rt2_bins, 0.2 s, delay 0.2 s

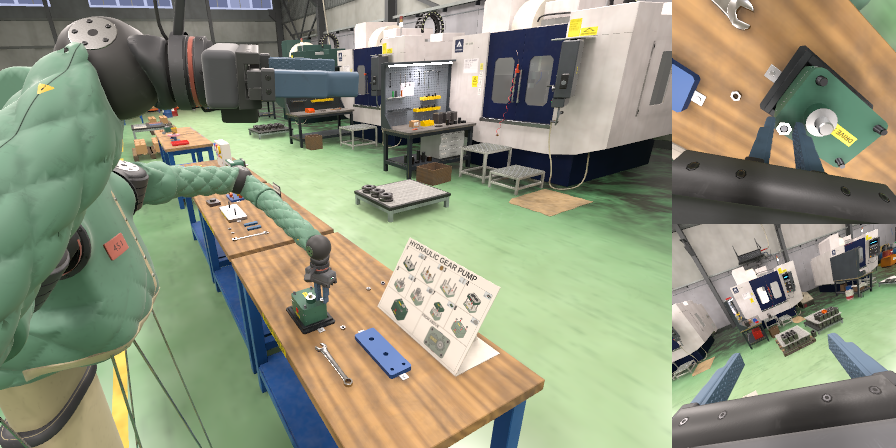R 600 -457 873, 100 3 -7, 2 -99 -11, 110. L 634 307 99, 0 0 -100, -67 74 0, 25. Base. Camera 539 -869 881, 12 91 -38, 99 -16 -5

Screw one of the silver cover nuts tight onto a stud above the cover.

0 128 128 128 128 128 128 0 128 128 128 128 128 215 198 128 128 128
